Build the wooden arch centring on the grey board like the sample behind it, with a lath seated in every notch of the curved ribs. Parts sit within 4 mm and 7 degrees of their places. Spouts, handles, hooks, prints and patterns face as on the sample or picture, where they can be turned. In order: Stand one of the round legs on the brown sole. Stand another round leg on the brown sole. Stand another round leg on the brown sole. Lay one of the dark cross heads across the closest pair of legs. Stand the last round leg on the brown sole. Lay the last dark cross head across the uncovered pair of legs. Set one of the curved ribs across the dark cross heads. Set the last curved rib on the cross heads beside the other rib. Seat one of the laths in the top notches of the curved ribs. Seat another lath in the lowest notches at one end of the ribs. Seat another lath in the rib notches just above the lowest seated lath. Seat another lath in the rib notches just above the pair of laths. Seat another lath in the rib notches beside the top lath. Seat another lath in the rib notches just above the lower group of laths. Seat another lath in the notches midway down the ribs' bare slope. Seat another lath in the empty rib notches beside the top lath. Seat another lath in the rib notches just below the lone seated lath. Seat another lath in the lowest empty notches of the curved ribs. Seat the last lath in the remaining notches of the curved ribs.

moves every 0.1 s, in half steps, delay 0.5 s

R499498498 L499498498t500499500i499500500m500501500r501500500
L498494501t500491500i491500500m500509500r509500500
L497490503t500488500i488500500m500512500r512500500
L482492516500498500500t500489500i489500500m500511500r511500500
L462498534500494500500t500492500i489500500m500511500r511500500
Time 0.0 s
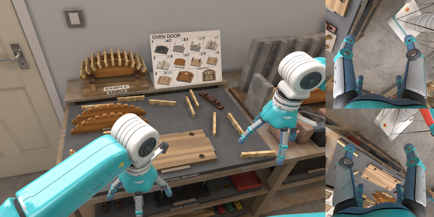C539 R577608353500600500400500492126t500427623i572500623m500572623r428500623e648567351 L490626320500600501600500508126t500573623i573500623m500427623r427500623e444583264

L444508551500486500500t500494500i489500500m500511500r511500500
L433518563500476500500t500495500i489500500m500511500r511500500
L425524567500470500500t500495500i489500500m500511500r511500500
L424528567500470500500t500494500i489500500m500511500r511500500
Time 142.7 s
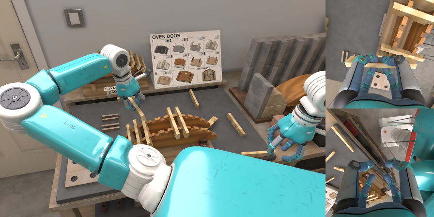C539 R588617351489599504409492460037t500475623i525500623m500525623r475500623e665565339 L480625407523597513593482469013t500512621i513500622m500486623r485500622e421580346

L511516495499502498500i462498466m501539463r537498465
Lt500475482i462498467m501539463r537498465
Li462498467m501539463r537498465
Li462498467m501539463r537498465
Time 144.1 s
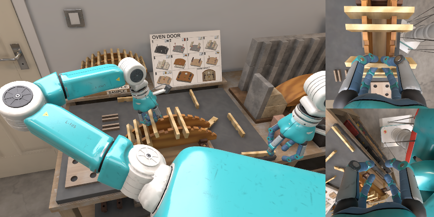C539 R588617351489599504409491460037t500475623i525500623m500525623r475500623e665565339 L495630395528596507583480447013t500512621i513500622m500486623r485500622e422580348

L506520500i463498467m501540463r537498465
L506516498i463498468m501540463r537498465
L504516499i463497467m501540462r537498464
L504516499i462497467m501540463r537498465
L504512499t501476483i462497467m501540463r537498465
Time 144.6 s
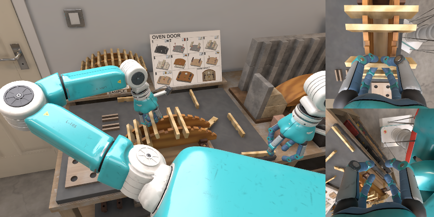C539 R588617351489599504409491460037t500475623i525500623m500525623r475500623e665565339 L495633395526596510583483448013t500512621i513500622m500486623r485500622e422580349

L502508499t500481488i469498477m501533474r531498475
L500502500t500493496i488499494m501513493r512499493
L498500501t500501500i501500500m500499500r499500500
Lt500502500i502500500m500498500r498500500
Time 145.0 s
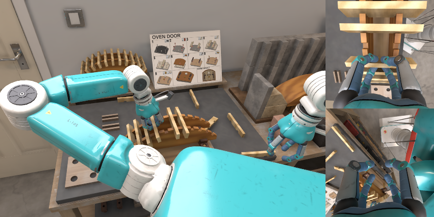C539 R588617351489599504409491460037t500475623i525500623m500525623r475500623e665565339 L497637396526596511584484448013t500512621i513500622m500486623r485500622e422581350

Lt500503500i503500500m500497500r497500500
Lt500503500i504500500m500496500r496500500
L499498498t500506501i507500501m500494500r494500501
Lt500507501i507500501
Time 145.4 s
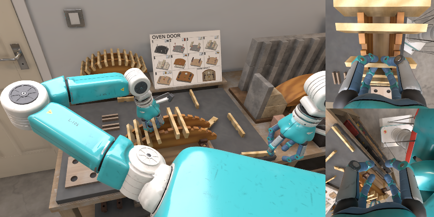C539 R588617351489599504409492460037t500475623i525500623m500525623r475500623e665565339 L497639396526596512584484448014t500513621i513500622m500485623r485500622e422582351

Lt500504501i504500501
Lm500499500r499500500
hold
hold
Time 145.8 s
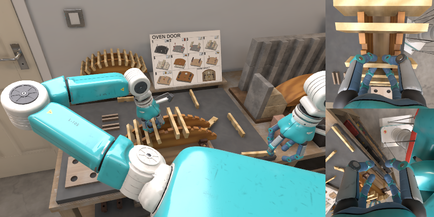C539 R588617351489599504409491460037t500475623i525500623m500525623r475500623e665565340 L497639396526596511584484448021t500517622i517500622m500482623r482500622e422582351

R502494501 L498492499
R504492507 L495484497
R512500526500506500500 L491466496
R521514544498512501500 L487450498
R527526553496522501500 L479444508
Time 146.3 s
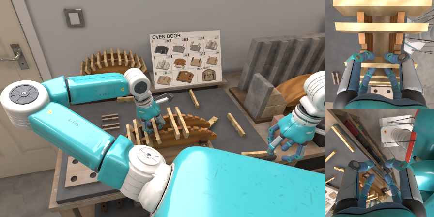C539 R588617351489599504409491460037t500475623i525500623m500525623r475500623e665565339 L497639396526596511584484448031t500522623i523500623m500477623r478500623e422582351

R529532556496532501500 L474450526t500505500i504500500m500496500r495500500
R526536555496536501500 L467474553503500503500i505500500m500495500
R525538553494536502500 L464496577508500506500m500496500
R525540553494536502500e506522507 L463514588511500509500i502500500
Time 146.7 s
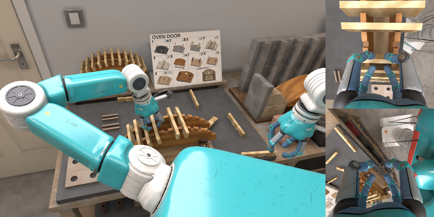C539 R589617355489599504408491463037t500475623i525500623m500525623r475500623e665566339 L495634395526596512584484448031t500522623i523500623m500477623r478500623e422581349

R525542553496538501500e504520507 L462522592513500511500e515506537
R523542552496536501500e503522510 L464526591514500513500e515508539
R522544550494536502500 L466528591514500513500
R524546549494536500500 L466536591514498513500
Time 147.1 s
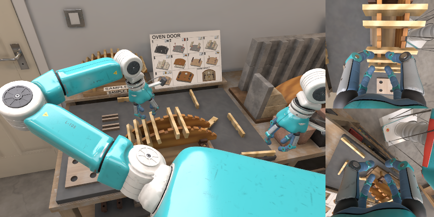C539 R596624367489599503402489485037t500475623i525500623m500525623r475500623e669571341 L489626404524596513584486448039t500526623i526500623m500474623r474500623e422580348

R524546547496536499500 L466536591514498513500
R521546546496536501500 L467536588514500513500
R521548544496536501500 L469536590514500513500
R520550542494536500500 L471538589514500513500
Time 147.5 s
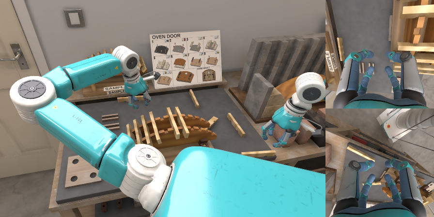C539 R601634378488599501402488513037t500475623i525500623m500525623r475500623e670576342 L481631424517596522585497447041t500527623i527500623m500473623r473500623e425582356

R517552539494534500500 L471540587513500511500
R515550531496530499500e491524511 L471542587513500511500e533524545
R510544520498522501500e494518508 L471542587514500513500
R507530510500512500500 L473540587514500513500
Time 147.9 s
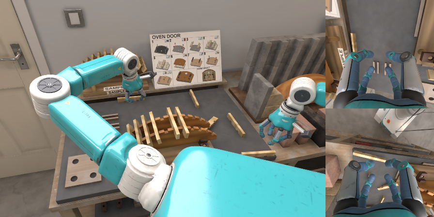C539 R607645389488599500409489540037t500475623i525500623m500525623r475500623e670583345 L473640444507595531585510448041t500527623i527500623m500473623r473500623e429587366

R502518501 L474542582512498513500
L478538569511498509500
R499500498500500500500 L484532552508500506500
R499496498 L490520530
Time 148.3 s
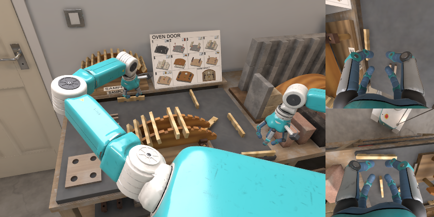C539 R610656397488599499421491560037t500475623i525500623m500525623r475500623e668589348 L467649464499592539583522449041t500527623i527500623m500473623r473500623e436593376

L497510511
L498502501
hold
hold
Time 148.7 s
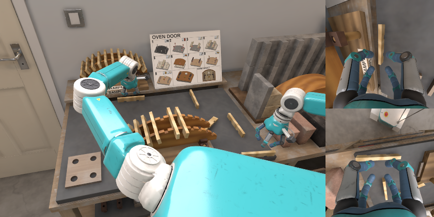C539 R611660398488599499423491563037t500475623i525500623m500525623r475500623e667591349 L462659481492588546581533452041t500527623i527500623m500473623r473500623e446600386

hold
hold
R497506497
R497518497
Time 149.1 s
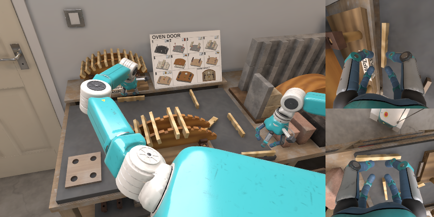C539 R611660398488599499423491563037t500475623i525500623m500525623r475500623e667592349 L461661484491588547581534452041t500527623i527500623m500473623r473500623e449603389

R495538495502500501500
R493556496
R493560498
R496554499t500504500i495500500m500495500r505500500
R498536499t500505500m500494500r506500500
R499520498t500505500i494500500m500494500
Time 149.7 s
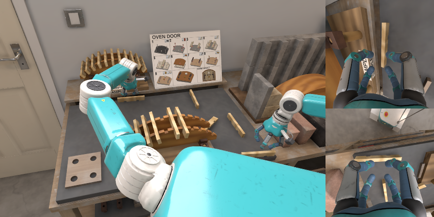C539 R611663398488599499423491563037t500475623i525500623m500525623r475500623e667593349 L461661484491588547581534452041t500527623i527500623m500473623r473500623e449603389

Rt500505500i494500500m500494500r506500500
Rt500505500i494500500m500494500r506500500
Rt500505500i494500500m500494500r506500500
Rt500505500i494500499m500494499r506500499
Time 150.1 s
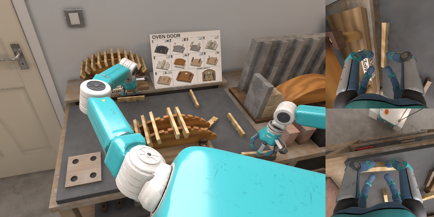C539 R609676397488599500423491563033t500477623i523500623m500523624r477500623e666600351 L461661484491588547581534452041t500527623i527500623m500473623r473500623e449603389

Rt500506497i489500495m500489495r511500495
Rt500518488i473500481m500473481r527500481
Rt500527479i462500466m500462466r538500466
R499492498t500528478i461500463m500461463r539500463
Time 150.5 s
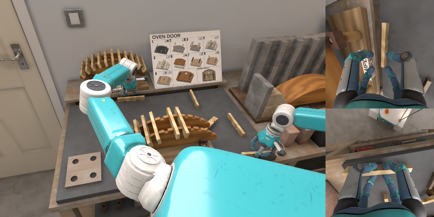C539 R609678397488599500423490563020t500483623i517500624m500517624r483500624e666602351 L461661484491588547581534452041t500527623i527500623m500473623r473500623e449603389

R498482499r538500464
R486464502500504500500t500526480e494476502
R472450504501508502500e482470509
R457444504497520505500
R452444505496530507500
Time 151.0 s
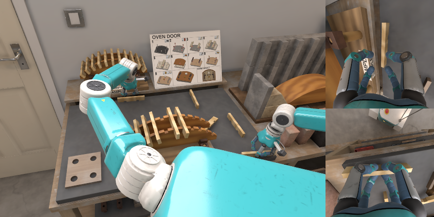C539 R610678397488599500423490563014t500486622i514500623m500513623r487500623e666602351 L461661484491588547581534452041t500527623i527500623m500473623r473500623e449603389

R452450507496536507500
R452452507494536508500
R452456505494536508500
R452456505494536508500
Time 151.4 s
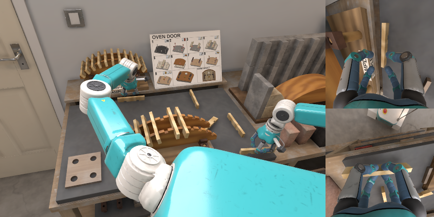C539 R607672398487599501425490565013t500487621i514500623m500513623r487500622e665598351 L461661484491588547581534452041t500527623i527500623m500473623r473500623e449603389

R452458505492534509500
R450458506492534509500e469478509
R450458506492536509500
R450458506492536509500
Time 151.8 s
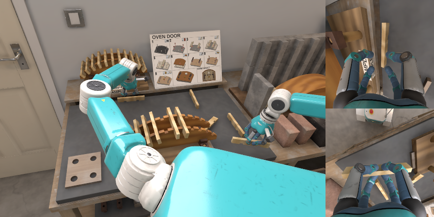C539 R596661400482598501444489582013t500487621i514500623m500513623r487500622e660593354 L461661484491588547581534452041t500527623i527500623m500473623r473500623e449603389

R450460506492534509500
R450462506492534509500
R450462506490534509500
R448462507490534509500
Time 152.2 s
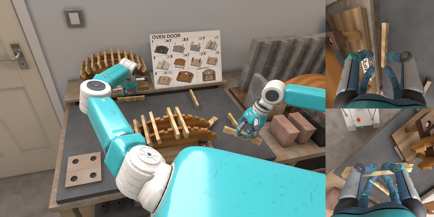C539 R585652401476597501468491594013t500487621i514500623m500513623r487500622e653589356 L461661484491588547581534452041t500527623i527500623m500473623r473500623e449603389

R446464507488534508500
R445464505488534508500e455482504
R445466505488534510500e459480501
R445468505488534510500e457484502
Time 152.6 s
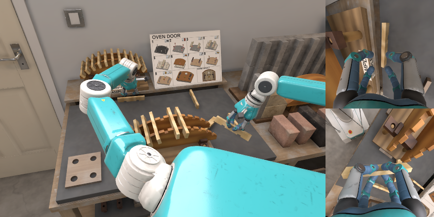C539 R574644403470595502494496600013t500487621i514500623m500513623r487500622e646586358 L461661484491588547581534452041t500527623i527500623m500473623r473500623e449603389

R445474505488534508500e455496504
R445480503488532508500e454498505
R449492502490526507500
R454502500493518506500
